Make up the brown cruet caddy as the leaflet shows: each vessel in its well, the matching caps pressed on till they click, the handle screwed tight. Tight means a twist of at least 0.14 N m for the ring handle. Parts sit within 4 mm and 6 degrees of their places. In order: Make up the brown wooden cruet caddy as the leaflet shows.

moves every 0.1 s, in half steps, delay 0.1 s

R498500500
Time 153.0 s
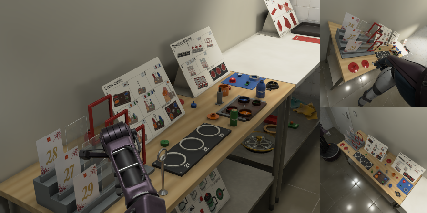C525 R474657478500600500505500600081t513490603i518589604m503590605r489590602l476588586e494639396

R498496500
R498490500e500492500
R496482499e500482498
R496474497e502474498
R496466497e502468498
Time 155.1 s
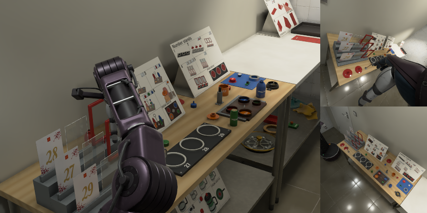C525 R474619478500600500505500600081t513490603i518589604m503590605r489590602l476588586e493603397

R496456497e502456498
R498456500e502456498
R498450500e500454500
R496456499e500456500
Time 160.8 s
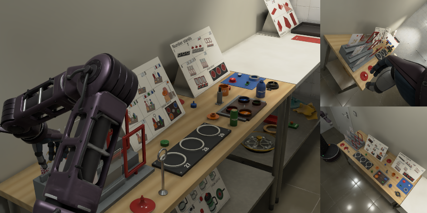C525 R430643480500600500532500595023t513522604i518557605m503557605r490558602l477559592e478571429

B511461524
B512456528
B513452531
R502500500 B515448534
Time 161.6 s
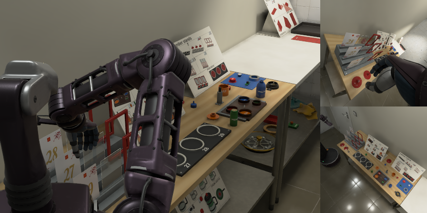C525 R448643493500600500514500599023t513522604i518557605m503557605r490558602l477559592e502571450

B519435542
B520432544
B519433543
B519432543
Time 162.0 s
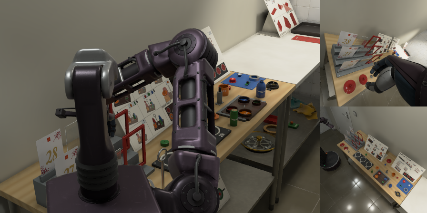C525 R459643504500600500502500600023t513522604i518557605m503557605r490558602l477559592e518571468

B519433543
B519435542
B519436541
B518439540
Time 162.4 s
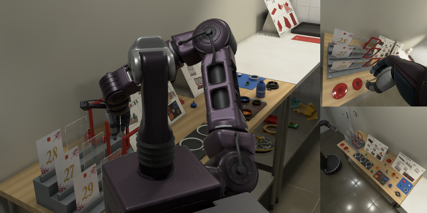C525 R468643516500600500490500599023t513522604i518557605m503557605r490558602l477559592e531571488

B517441538
B516445536
B514450532
B513453530
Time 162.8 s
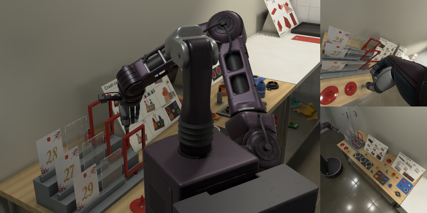C525 R475643528500600500479500598023t513522604i518557605m503557605r490558602l477559592e540571507

B511458526
B510463523
B509469520
B507475516
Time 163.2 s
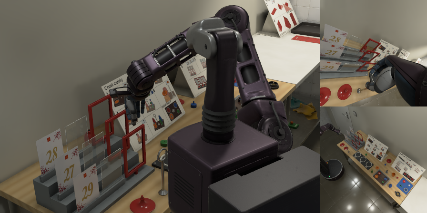C525 R479643537500600500472500596023t513522604i518557605m503557605r490558602l477559592e546571521

B505481513
B503487509
B502493504
B500496502
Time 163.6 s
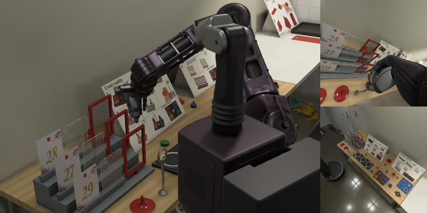C525 R480643540500600500469500595023t513522604i518557605m503557605r490558602l477559592e548571528

B499494504
B499488509
B499480514
B498473519
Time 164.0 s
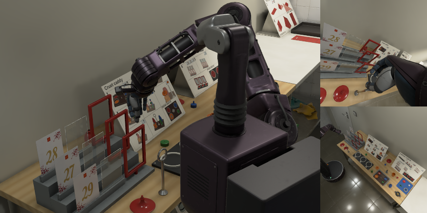C525 R480643540500600501467500594023t513522604i518557605m503557605r490558602l477559592e549571530

B498466523
B498460527
B498456531
B498451535
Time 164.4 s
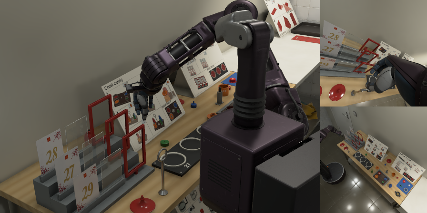C525 R486643544500600500461500592023t513522604i518557605m503557605r490558602l477559592e555571537

B498446538
B497442540
B497438543
B497435545
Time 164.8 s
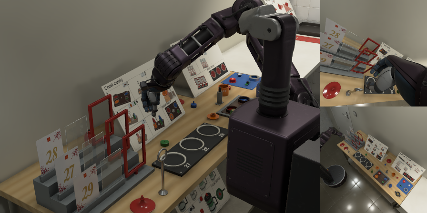C525 R493643550500600500451500587023t513522604i518557605m503557605r490558602l477559592e561571550

B498434546
B498434546
B498433547
B498432547
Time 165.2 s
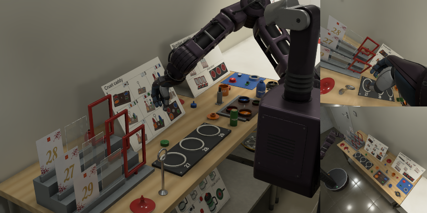C525 R500643559500600500440500580023t513522604i518557605m503557605r490558602l477559592e568571568

B498434546
B497435545
B497438543
B498441541
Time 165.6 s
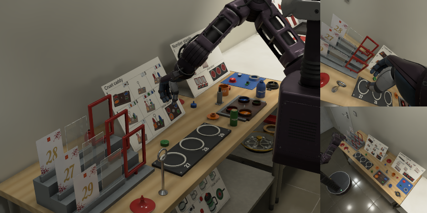C525 R507643568500600500430500571023t513522604i518557605m503557605r490558602l477559592e573571586

B498444540
B498449536
B497454532
B498459528
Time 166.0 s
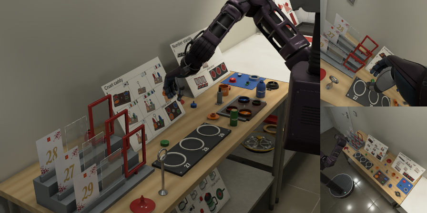C525 R511643576500600500422500563023t513522604i518557605m503557605r490558602l477559592e574571601

B498465524
B498471520
B498476517
B499484511
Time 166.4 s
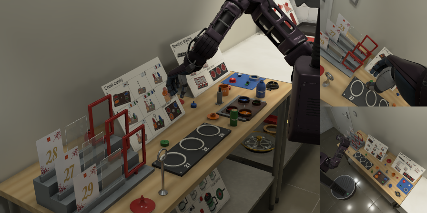C525 R513643581500600500418500557023t513522604i518557605m503557605r490558602l477559592e575571612

B500491507
hold
hold
hold
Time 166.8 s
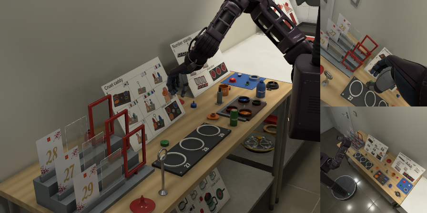C525 R513643582500600500417500556023t513522604i518557605m503557605r490558602l477559592e574571615

hold
hold
hold
hold
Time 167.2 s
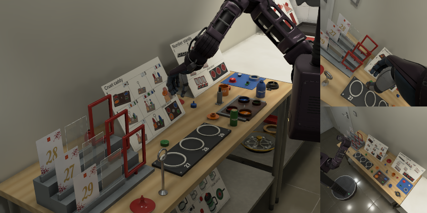C525 R513643583500600500417500556023t513522604i518557605m503557605r490558602l477559592e575571615

hold
R497508491
R493518484500502500500
R485534471500504500500
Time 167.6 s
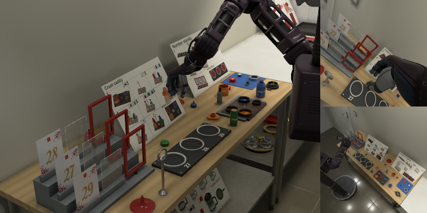C525 R513644582500600500417500556023t513522604i518557605m503557605r490558602l477559592e574571615

R477550459500506500500
R471566448500506500500e436552462
R466574443500506500500e432562457
R466580441500508500500
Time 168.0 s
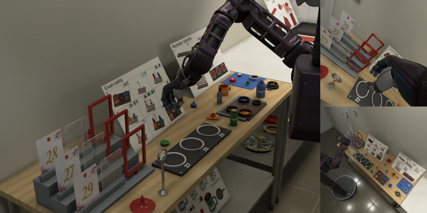C525 R508655573500600500419500559023t513522604i518557605m503557605r490558602l477559592e565577608

R468576441500508502500
R471568446500506502500
R477554457500506502500
R485536471
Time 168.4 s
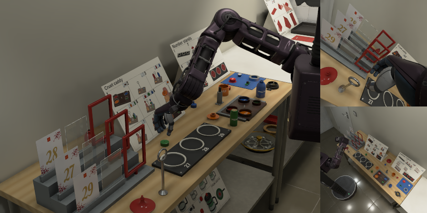C525 R501670563500600500423500563023t513522604i518557605m503557605r490558602l477559592e553589597

R491522482
R496512491e492522501
R499504496500500500500e494520509
Re497512508
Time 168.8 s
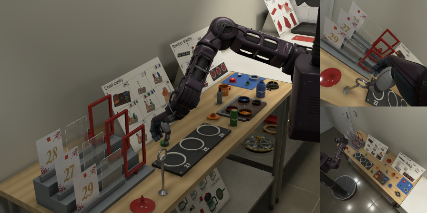C525 R499674559500600500423500564023t513522604i518557605m503557605r490557602l477559592e550595593

R502500498
hold
hold
hold
hold
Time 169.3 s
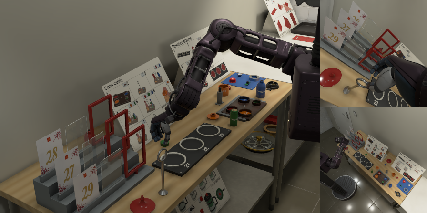C525 R499675559500600500423500564023t513522604i518557605m503557605r490558602l477559592e549597594

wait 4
R506512501500502500500
R508526501
R506542499500502500500
R502554498e487548502
R500562498e487560506
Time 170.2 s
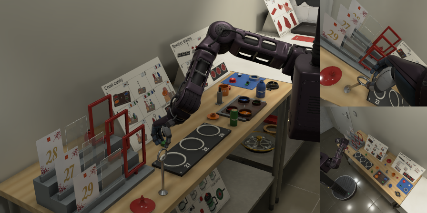C525 R500679560500600500424500565023t513522604i518557605m503557605r490557602l477559592e548600594

R500562498
R502548498
R504534499e496532501
R502518498e499526508
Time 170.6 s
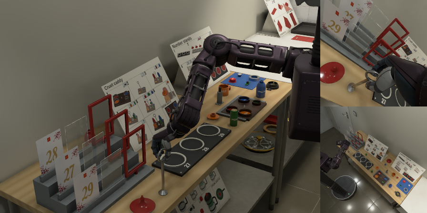C525 R499691560500600500424500565023t513522604i518557605m503557605r490557602l477559592e546611594

Re499514504
hold
R502500498
hold
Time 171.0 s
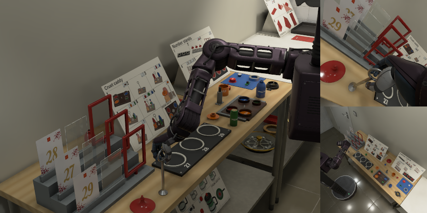C525 R499694560500600500424500565023t513522604i518557605m503557605r490557602l477559592e546614594

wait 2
Rt500505500i500496500m500495500r500495500l500495500
hold
Rt500505500i500496500m500495500r500494500l500494500
Rt500505500i500496500m500495500r500494500l500494500
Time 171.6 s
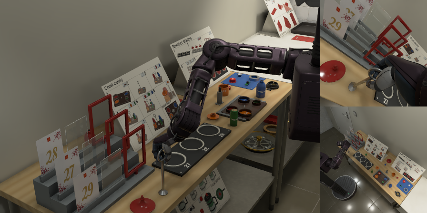C525 R500694560500600500424500565015t513526605i518554605m503553605r490553602l477555592e546614594

Rt500504500i500496500m500495500r500494500l500494500
Rt500505500i500496500m500495500r500494500l500494500
Rt500505500i500496500m500495500r500494500l501494500
Rt500503500i500496500m500495500
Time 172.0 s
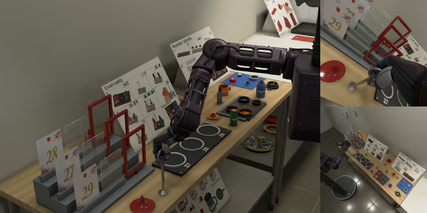C525 R500694560500600500424500565006t513530605i518550605m503547605r489546603l476547592e546614594

Rt500503499i500499500m500499500
Rt501508497i500498499m500499499
Rt501510496i500497498m500499498
Rt501509497i500495498m500497498r500499500l500499500
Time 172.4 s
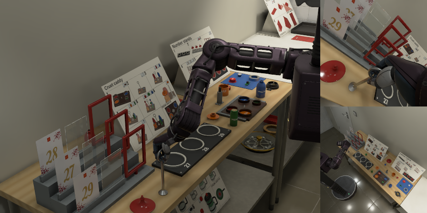C525 R500694560500600500424500565003t513532604i518549606m503546606r490543602l477544592e546614594

R500492498t500507498m500496498
R500482498
R502464498
R502446498
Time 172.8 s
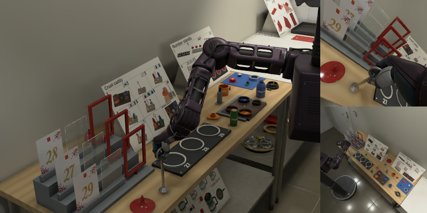C525 R499692560500600500424500565002t513532604i518549605m503546605r490542603l477543592e546613595

R506434511500494500500
R514438535500480500500e524444549
R523452563500466498500
R529470587500454498500
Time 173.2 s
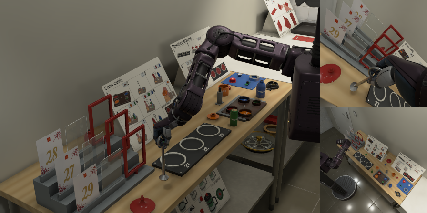C525 R501680564500600500419500558002t513532604i518549605m503546605r490542602l477543592e549604600

R532484593498450498500
R531490585498452498500
R525492565500462498500
R515494539500476500500e542510558
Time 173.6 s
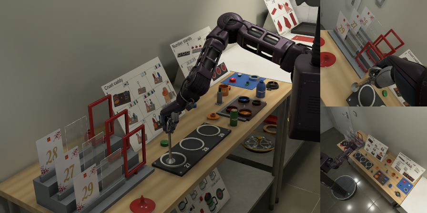C525 R507677583501600500404501528001t513533604i518548605m503545605r490542602l477543592e561599623

R509496520500486500500e526512535
Re513510519
hold
hold
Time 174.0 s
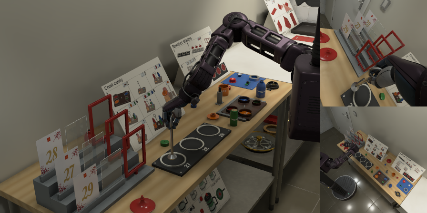C525 R509676587502600500402502519001t513533604i518548605m503545605r490542602l477543592e567601631

hold
B500500499
B501495493
B504487482
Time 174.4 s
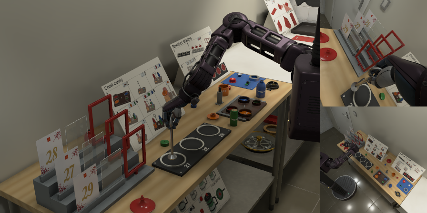C525 R509676587502600500402502520001t513533604i518548605m503545605r490542602l477543592e567601631

B507478469
B509469456
B510461445
B511454435
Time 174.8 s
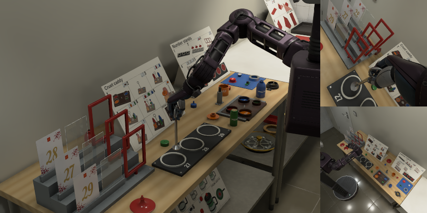C525 R514676609502600500404502530001t513533604i518548605m503545605r490542602l477543592e575601644

B512449428
Ri499495498m501497499 B513445423
B513443421
B513442420
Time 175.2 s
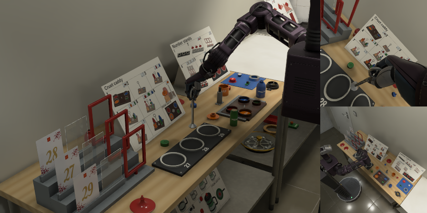C525 R534676653501600499413502549001t513533604i518548605m503545605r490542602l477543592e599601673

B513444421
B513447425
B512452432
B510458441
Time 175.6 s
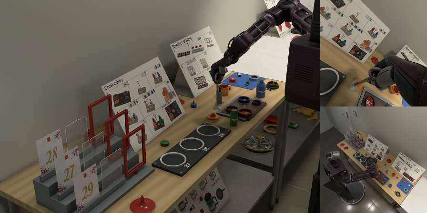C525 R565676694501600499426502567001t513533604i518548605m503545605r490542602l477543592e633601699

B508467453
B507475464
B505484477
B502493490
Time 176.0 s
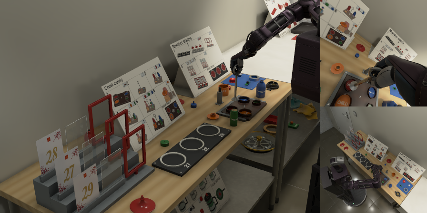C525 R586676714501600499435501576001t513533604i518548605m503545605r490542602l477543592e657601712

hold
hold
hold
hold
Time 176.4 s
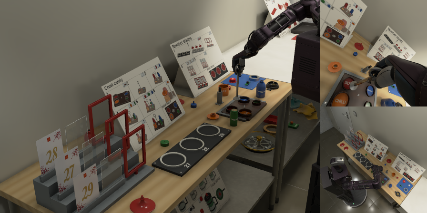C525 R587676714501600499435502576001t513533604i518548605m503545605r490542602l477543592e660601713

hold
hold
hold
R504502501500496500500
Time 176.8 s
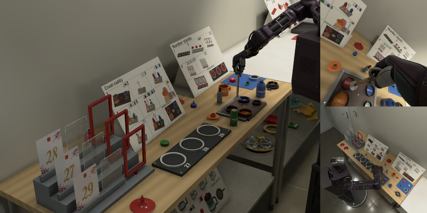C525 R588676715501600499435502576001t513533604i518548605m503545605r490542602l477543592e661601713

R513510508500490500500
R525520519500482500500e543530512
R534528526500476500500e556542514
R535530529500474500500e559542511
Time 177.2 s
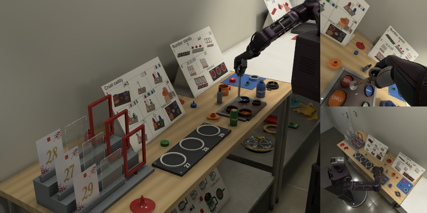C525 R591679718501600499429502570001t513533604i518548605m503545605r490542602l477543592e665603714

R532528526500474498500e554534506
R523522516500480498500
R514512511500488500500t499506498i499496499
R508506503
